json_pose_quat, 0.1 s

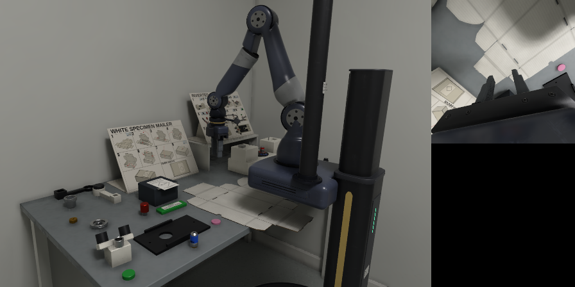R 377 89 944, 0 -1 -100, -93 36 0, 40. Base. Camera -442 996 1265, 66 -72 -22, -74 -68 2
{"arm": {"position": [0.377, 0.089, 0.944], "rotation": [0.002, 0.565, -0.825, 0.004], "gripper": 0.040}, "base": [0.000, 0.000, 0.000]}

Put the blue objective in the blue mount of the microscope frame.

{"arm": {"position": [0.355, 0.134, 0.936], "rotation": [-0.001, 0.631, -0.776, 0.000]}}
